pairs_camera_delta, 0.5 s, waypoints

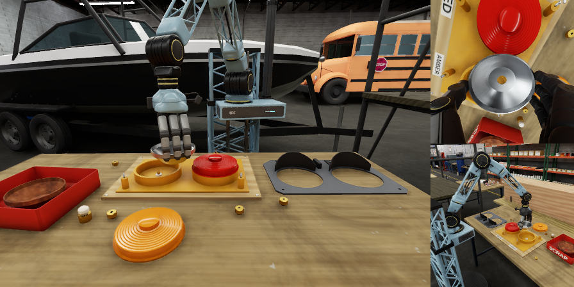R -135 5 686, 2 96 29, 33 27 -91, 135, tips 0 -80 177, 30 73 179, 0 78 178, -30 73 179. Base. Camera 341, -1 -95 -31

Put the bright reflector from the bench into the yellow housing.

position x=-67 y=+15 z=+41 rotation rx=+0.2 ry=-0.1 rz=+0.4 grip=-15 thumb thumb_x=+0 thumb_y=+13 thumb_z=+2 index index_x=+0 index_y=-5 index_z=+1 middle middle_x=+0 middle_y=-13 middle_z=+2 ring ring_x=+0 ring_y=-4 ring_z=+1 | base forward=+0 left=+0 turn_left=+0.0
